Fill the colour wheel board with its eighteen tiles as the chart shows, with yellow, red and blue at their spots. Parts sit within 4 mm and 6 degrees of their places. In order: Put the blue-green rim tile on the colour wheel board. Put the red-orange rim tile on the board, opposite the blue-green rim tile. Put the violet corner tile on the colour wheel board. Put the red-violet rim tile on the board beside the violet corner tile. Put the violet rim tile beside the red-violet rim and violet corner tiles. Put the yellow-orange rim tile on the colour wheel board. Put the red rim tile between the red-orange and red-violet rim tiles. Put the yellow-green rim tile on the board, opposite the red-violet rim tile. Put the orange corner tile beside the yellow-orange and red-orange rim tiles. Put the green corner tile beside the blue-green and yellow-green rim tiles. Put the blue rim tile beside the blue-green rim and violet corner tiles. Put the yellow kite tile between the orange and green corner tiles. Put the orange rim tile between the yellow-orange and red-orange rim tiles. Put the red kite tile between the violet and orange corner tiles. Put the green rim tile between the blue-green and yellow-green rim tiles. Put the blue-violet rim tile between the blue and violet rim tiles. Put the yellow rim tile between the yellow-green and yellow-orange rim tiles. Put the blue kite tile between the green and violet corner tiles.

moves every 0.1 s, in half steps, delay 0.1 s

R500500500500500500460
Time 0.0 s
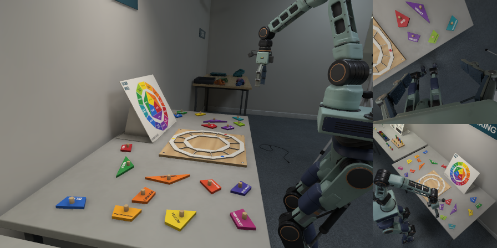C518 R608547587500600499548501588138e653434525

R498506506500494500460
R495514516500484500460
R490526531500474500460
R485538544500468500460
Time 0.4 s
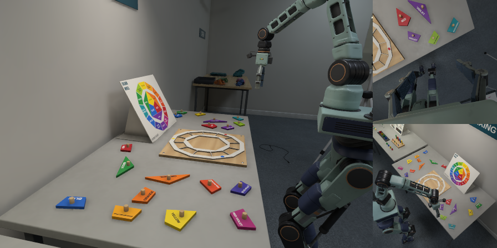C518 R607549590500600499540501592114e653435527

R481550559500464500460
R475562572500462500460
R473568578502462501460
R471572580503460500469
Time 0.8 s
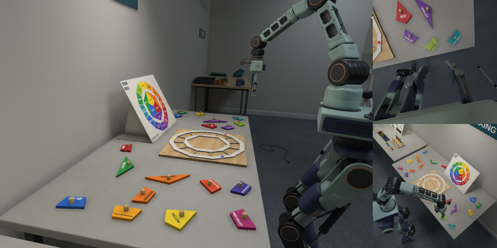C518 R602561603500600498514502599056e649444542

R471574580503462500500
R471576580502462501500
R474574574503462503500
R476570568503462503500
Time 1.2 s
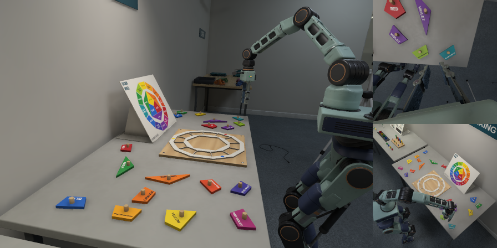C518 R597575618501600498488502599032e644461560

R479562558504464501500
R484556549504470501500
R486542533502478501500
R492528519502488501500
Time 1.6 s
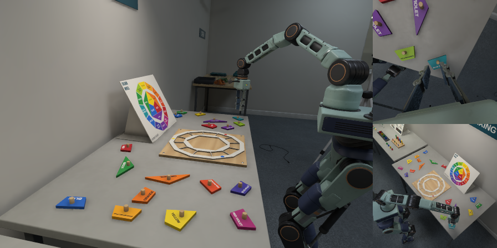C518 R592590632500600499461501592032e640478570

R497514510
R499504504503498500500
hold
hold
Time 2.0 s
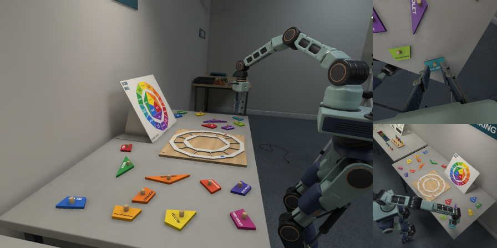C518 R592593634500600500457500591032e639483572

R502504501
R504520501
R506540499500502500500
R506546499
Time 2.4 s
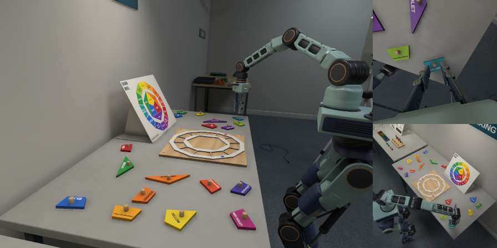C518 R592596634500600500457500591032e639483572

R502538501502502501468
R500522500
R500508500
hold
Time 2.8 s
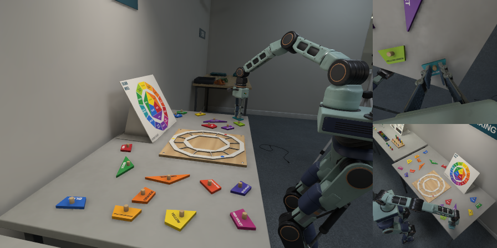C518 R592603634500600500459500591017e638487574

hold
hold
R500494500
R500464500
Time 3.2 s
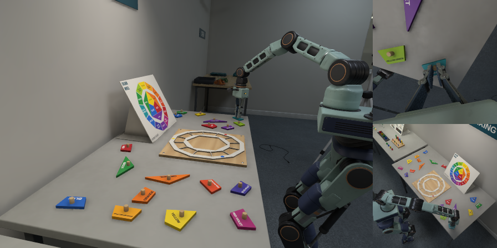C518 R593603634500600501459500591011e638487574

R498434496
R491426480498494499500
R481438459498490499500
R468456435500486497500e499450473
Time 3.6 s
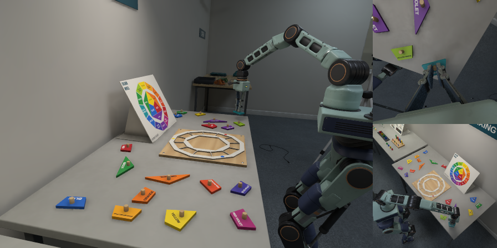C518 R591590631500600500456500590011e639480571

R461472417498482496500e491454470
R454488401498482496500
R449498392498482499500
R447500388498482499500
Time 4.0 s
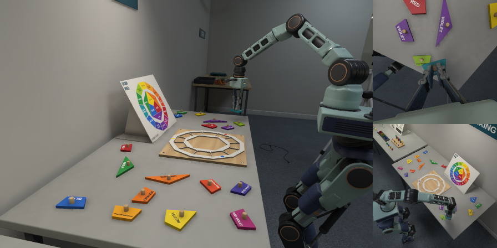C518 R582585612502600501445501584011e637468563

R448500389498482496500
R447500390498482496500
R447500388500482497500
R447500388500482497500
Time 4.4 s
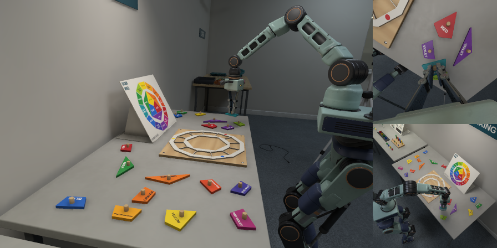C518 R572585591504600501436502576011e630462554

R448500389500484497500
R447500388498484499500
R447500385498482499500
R447500388500482497500e461500463
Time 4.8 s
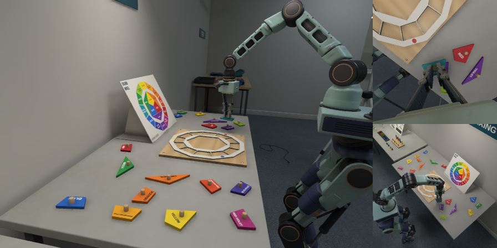C518 R560585563506600502425503566011e621458545

R447500388500482497500e458504463
R448500386500482497500e456506459
R448500389501482498500e456510456
R447500388500482500500
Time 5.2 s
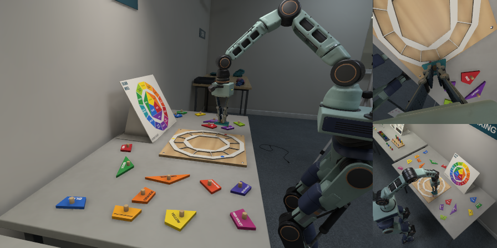C518 R550585542507600503418504557011e612458536

R447500388498482499500
R447500385500482497500
R448504386501482498500
R447510388501482498500
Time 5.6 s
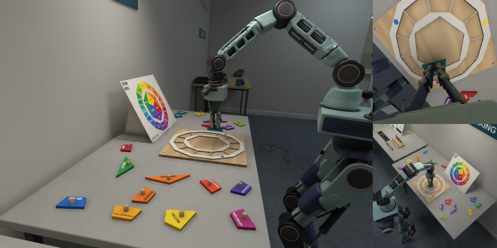C518 R538585517509600504411506545011e601462526

R447516390501482498500
R452520394500482500500
R457520406502482501500
R465516423502484501500
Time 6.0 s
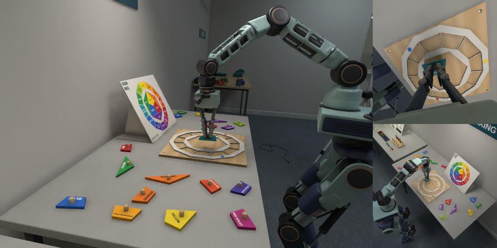C518 R527588493510599507406507532011e590471513

R471514438500488500500
R481510459500492500500
R489506478
R495504491499498502500
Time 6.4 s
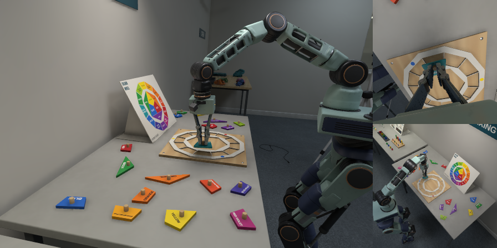C518 R521591479509599509403507523011e584478504

hold
hold
hold
R505514497500500497500
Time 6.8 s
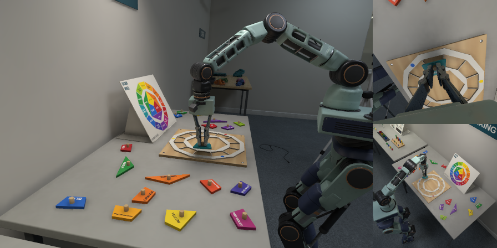C518 R520592478509599509403507522011e584478503

R509528492
R508532493
R503524497
R500516500499500502500
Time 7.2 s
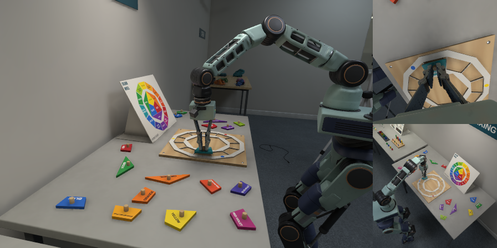C518 R522597477510599509403508522011e583481503

R498510499
R494506498
R490504497499500502500
R494506498494500508500
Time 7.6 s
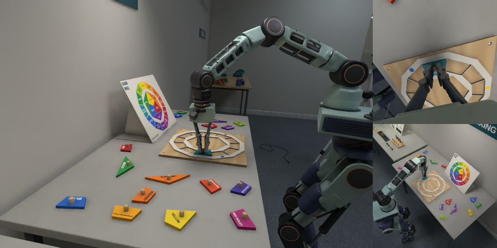C518 R521599477509599508403507522011e582482503

R499506502488500511500
R502508501488500511500
R503508503491500511521
R502504501495500506500
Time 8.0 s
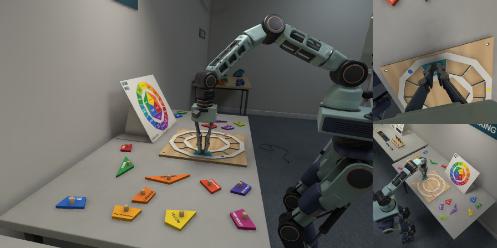C518 R521600477503600502402503522011e584480507

R502498501
hold
hold
hold
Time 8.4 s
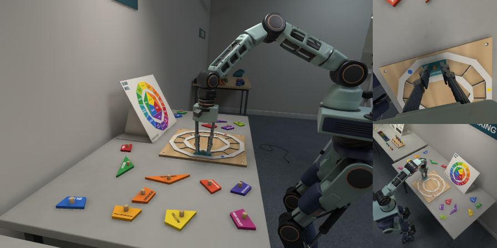C518 R521600477500600499402500522033e585478509

R498484499e504494508
R499466494500502500500
R501460480500512500500
R501468460500524500500
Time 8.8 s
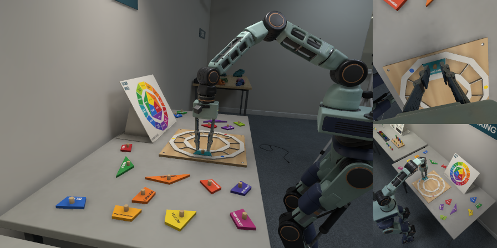C518 R521595476500600499403500524033e586476510

R499478435500536500500
R500488418500542500500
R500496402500542500500
R500502392500542500500
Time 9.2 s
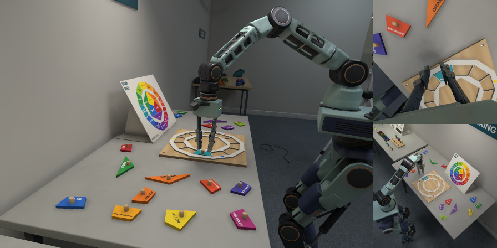C518 R521591461500600499413500549033e586474500

R499508386500544500500
R499512386500544500500
R501514398499542502500
R500514408499542502500
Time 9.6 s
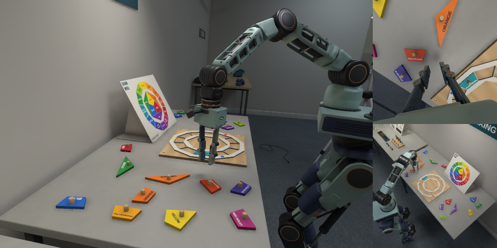C518 R521593437501600500433500575033e584478483

R499510425500538500500
R499508438500532500500
R500508462500520503500
R500504477499510502500
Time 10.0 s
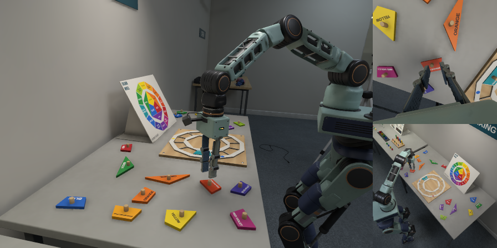C518 R521595422501600500455500589033e583485469

R500502490
hold
hold
hold
R502516504
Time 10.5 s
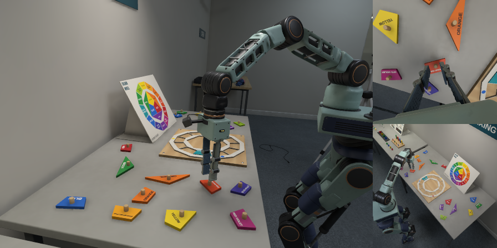C518 R521596420500600500458500591033e584486467

R506532505500502500500
R508536506
R505528504500500500468
R503518503
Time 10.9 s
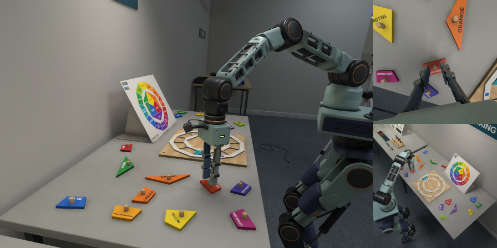C518 R522601420500600500458500591033e583488467

R500506500
hold
hold
R500500500
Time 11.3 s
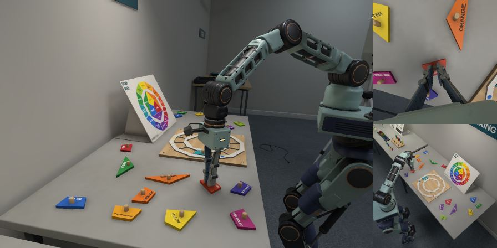C518 R522603421500600500458500591012e583489467

R500494500
R502468501
R501438506500504500500
R502430523500518500500
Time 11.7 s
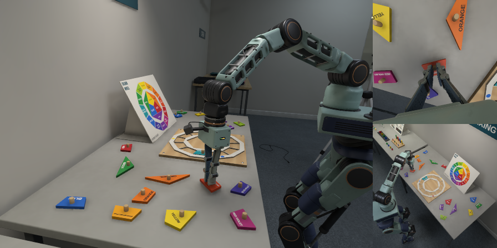C518 R522602421500600500458500591011e583487467

R506442541501532498500
R507460565503544497500e514456537
R509474587503552497500
R512488603503554497500
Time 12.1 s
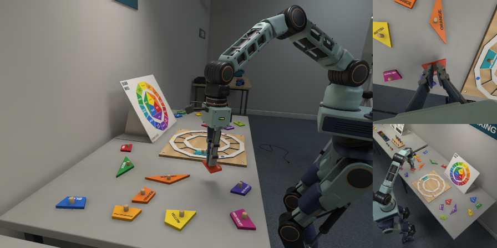C518 R523588429500600501479499598011e587476473

R513496614503556497500
R512500615501556496500
R514500617501556496500
R514500617501556496500
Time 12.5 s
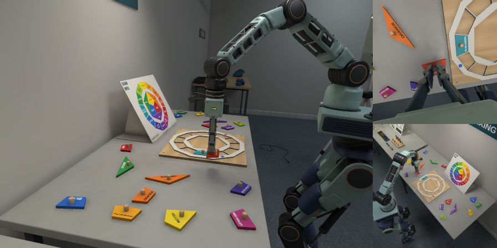C518 R526586453503600501520499598011e590467483

R514500617501556496500
R512500615501554496500
R515500615501554496500
R514500617501556496500
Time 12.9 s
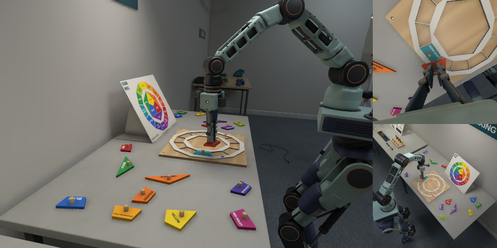C518 R529586475505600499555497584011e593462494

R514500617500554497500
R514502619500554497500
R514504619500556497500
R514508617498556496500
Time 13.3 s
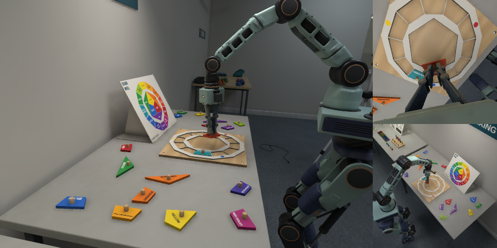C518 R532586504507600496586495550011e595461504

R515514612498554496500e503514559
R514516607498554499500e503516557
R510514598500554500500
R510512580498548499500
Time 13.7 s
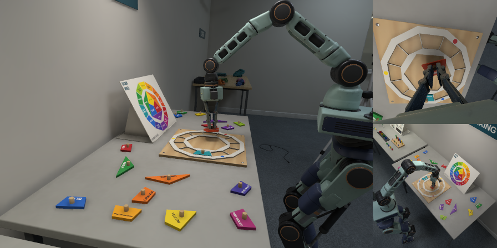C518 R535589525508599492599493515011e596464516

R508512560498540499500
R504508542500526500500
R504506524500512500500
R501502511502504501500
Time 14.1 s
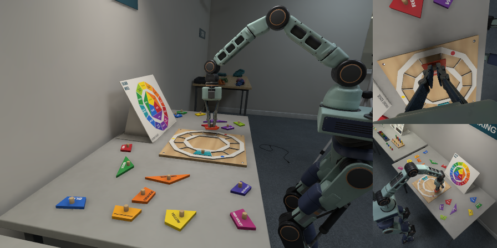C518 R537591542505599488598492482011e596467523

hold
R498498499500500500500
hold
hold
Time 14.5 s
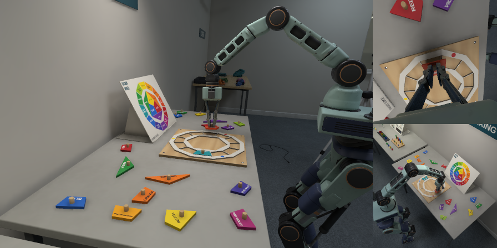C518 R537592544505599488597493478011e596467523

R499516502498502499500
R495530503
R496532502
R497524500
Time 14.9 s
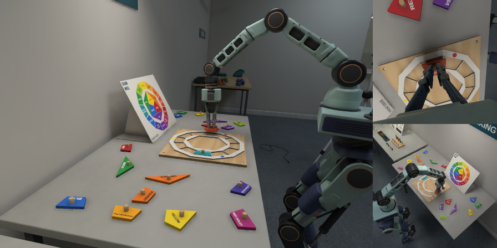C518 R536595544505599487597492478011e594470524

R500516500
R499510502
R496504505
R494502508503500500500
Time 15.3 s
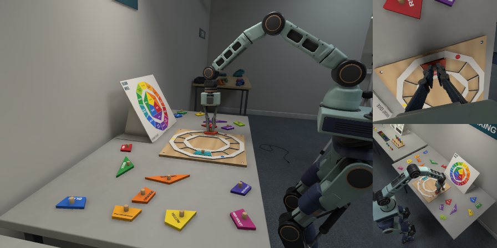C518 R536599544505599487597492478011e593472525

R496506505509500502500
R498508499515500507500
R503508497515500507500
R504506495512498504520
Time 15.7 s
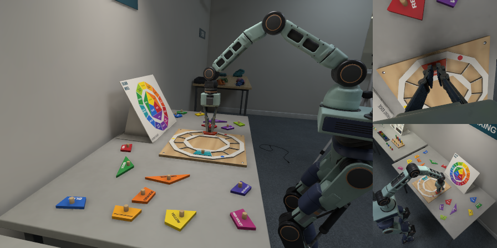C518 R535600545503600494597496477011e593471522

hold
R501498498501500498500
hold
R500498497500500500500
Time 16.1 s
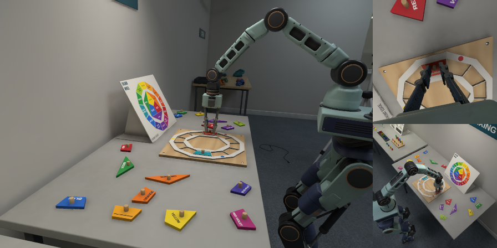C518 R536600544501600499597499477032e593469518

hold
R500500500
hold
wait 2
R500482500
